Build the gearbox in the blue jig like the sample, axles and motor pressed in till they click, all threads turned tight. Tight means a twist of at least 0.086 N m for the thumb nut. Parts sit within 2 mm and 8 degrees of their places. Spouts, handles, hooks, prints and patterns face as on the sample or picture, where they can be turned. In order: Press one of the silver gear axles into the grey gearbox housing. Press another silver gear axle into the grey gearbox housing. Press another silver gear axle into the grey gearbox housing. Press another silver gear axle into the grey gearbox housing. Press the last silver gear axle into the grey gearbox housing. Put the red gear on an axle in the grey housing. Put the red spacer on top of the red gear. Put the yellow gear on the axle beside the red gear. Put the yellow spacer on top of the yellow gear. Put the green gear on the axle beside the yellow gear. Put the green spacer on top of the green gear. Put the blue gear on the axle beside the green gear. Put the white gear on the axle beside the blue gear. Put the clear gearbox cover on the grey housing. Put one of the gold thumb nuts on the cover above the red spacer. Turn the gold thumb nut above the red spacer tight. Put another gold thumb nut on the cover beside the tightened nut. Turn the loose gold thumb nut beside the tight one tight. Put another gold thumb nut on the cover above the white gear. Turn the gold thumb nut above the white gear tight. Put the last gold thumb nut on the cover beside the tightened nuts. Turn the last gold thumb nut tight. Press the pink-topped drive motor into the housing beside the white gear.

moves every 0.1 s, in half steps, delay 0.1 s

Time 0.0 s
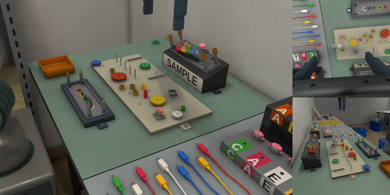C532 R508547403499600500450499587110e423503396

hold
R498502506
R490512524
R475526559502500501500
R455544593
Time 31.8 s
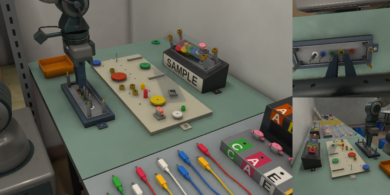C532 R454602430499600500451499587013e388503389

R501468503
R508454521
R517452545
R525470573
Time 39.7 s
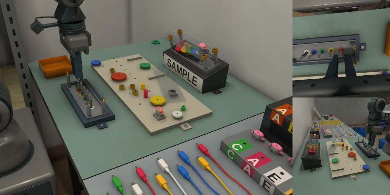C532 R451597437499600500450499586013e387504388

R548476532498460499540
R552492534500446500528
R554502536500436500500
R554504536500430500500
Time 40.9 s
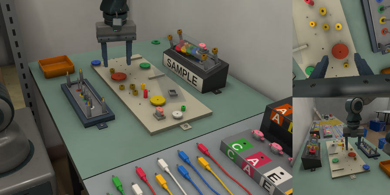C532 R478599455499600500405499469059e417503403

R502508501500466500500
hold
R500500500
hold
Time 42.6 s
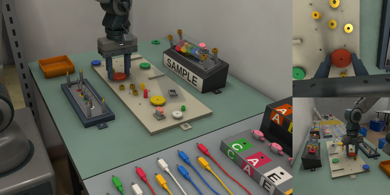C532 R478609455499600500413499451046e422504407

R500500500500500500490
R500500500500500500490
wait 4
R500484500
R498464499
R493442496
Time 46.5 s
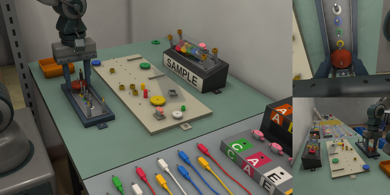C532 R450607437499600500413499451046e392503390

R500504500500500500510
R500502500500500500508
R500498500
R500480500
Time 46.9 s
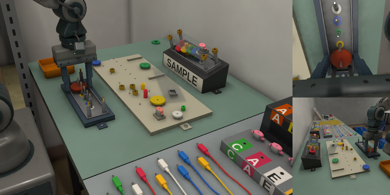C532 R450608437499600500413499451054e393503390

R503458499
R509436499
R522426497
R556444491
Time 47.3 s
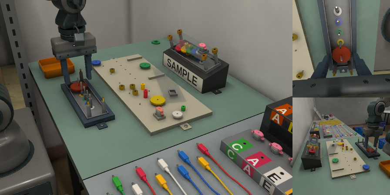C532 R451600436499600500413499450054e389503388

R590474483500500500469
R614498480
R616504479
R616506479
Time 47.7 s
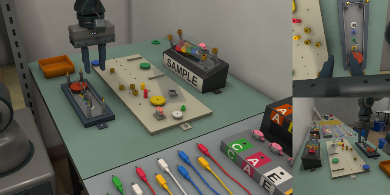C532 R467593434499600500413499451023e398502392

R616508479
R609514480
R594522482
R564530489
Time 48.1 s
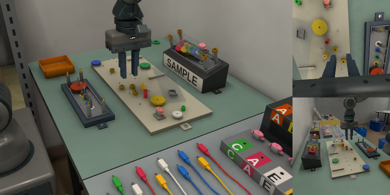C532 R491594430499600500413499450023e416503399

R535532495
R511520497
hold
hold
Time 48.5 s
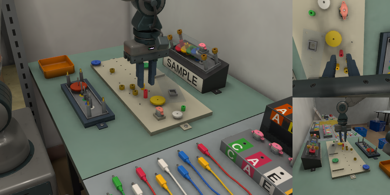C532 R500600428499600500413499451023e425504402

hold
R499514502
R499526502
R499532502
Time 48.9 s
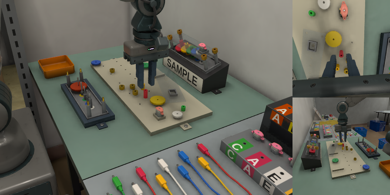C532 R500601428499600500413499451023e425504402

R498526499
R498518499
R500508500
hold
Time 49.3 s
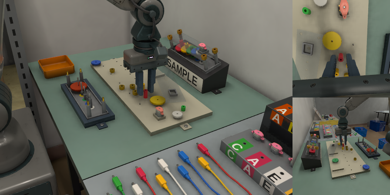C532 R499606428499600500413499451023e428505403

hold
R500498500500500500477
hold
R500500500
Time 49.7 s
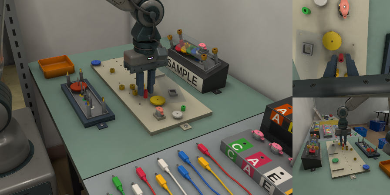C532 R500607428499600500413499451010e428505403

hold
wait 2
R500482500
R498462499
R489436503
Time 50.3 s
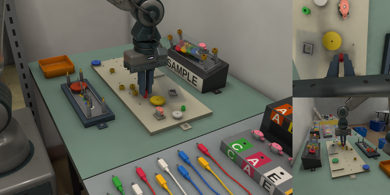C532 R500606428499600500413499451010e427505403

R473426506
R442438511
R411464516
R393486518
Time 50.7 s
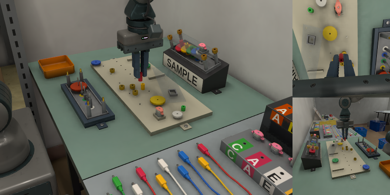C532 R494592429499600500413500451010e417503400

R391496520
R391500520
R391500520
R395504519
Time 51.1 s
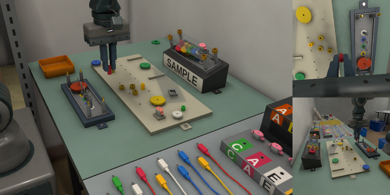C532 R471591433500600500413500451010e400502393

R404508517
R433516512
R462522507
R487518502
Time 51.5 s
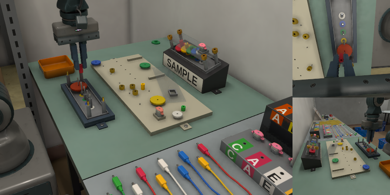C532 R452592436500600500413500451010e387504386

hold
hold
hold
R500506500
R500510500
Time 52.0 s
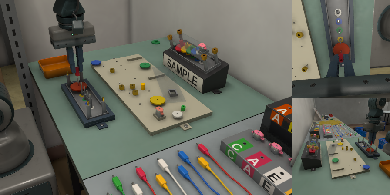C532 R451595437499600500413499451010e387504386

R500512500
R500510500
R500508500
hold
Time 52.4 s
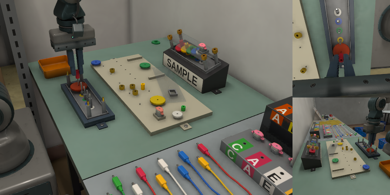C532 R450597437499600500413499451010e388504386

hold
hold
R500514500
R500526500
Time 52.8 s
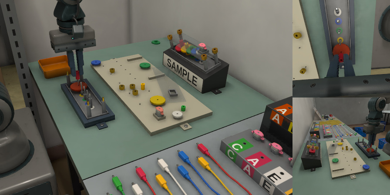C532 R450597437499600500413499451010e388504386

R500530500
R500522500
R500512500
R500506500500500500510
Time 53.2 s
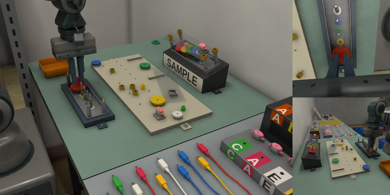C532 R450603437499600500413499451010e390503388

R500502500500500500508
hold
hold
R500496500
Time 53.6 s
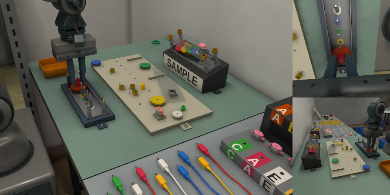C532 R450603437499600500413499451018e391503388

R500482500
R503466499
R519452493500504500500
R542450488500512500500
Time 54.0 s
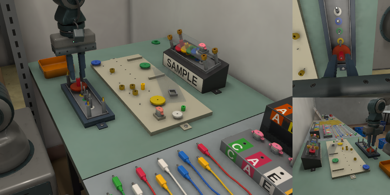C532 R451598437499600500413499451018e389503387

R571466481500528500500
R592488475500542500535
R603502472500554500500
R605504473500560500500
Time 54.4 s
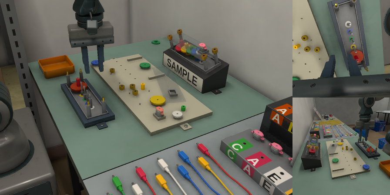C532 R466593433499600500404499472042e394502390

R603504472500562500500
R604506470500564500500
R604506470499566497500
R603506472499566497500
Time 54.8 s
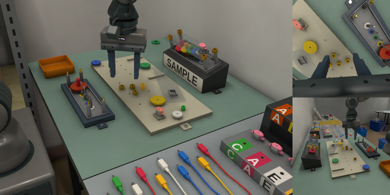C532 R488594427498600501401498517053e411502397

R594512476500562500500
R578522479500558500500
R550528487501554498500
R525528493501548498500
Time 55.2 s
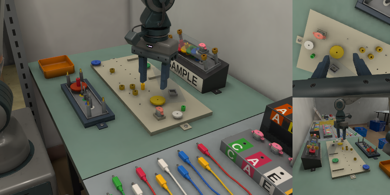C532 R506597422498600500418499558053e427505401

R509518497501528498500
R503508499500510500500
R500500500
hold
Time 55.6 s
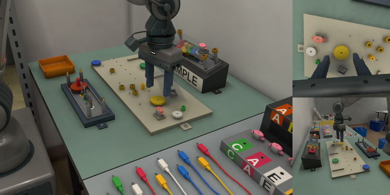C532 R508600422499600501430499571053e431506402

R500502500
R498516499
R497532497
R497540497
R499538497
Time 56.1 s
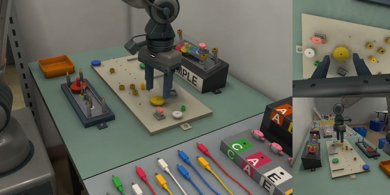C532 R508603421499600501430499571053e432506403

R500524500
R500510500
hold
R500500500500500500460
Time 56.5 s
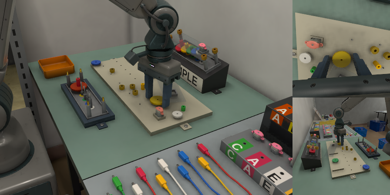C532 R508609421499600501430499571053e434507403

R500500500500500500460
R500500500500500500460
hold
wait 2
R500484500
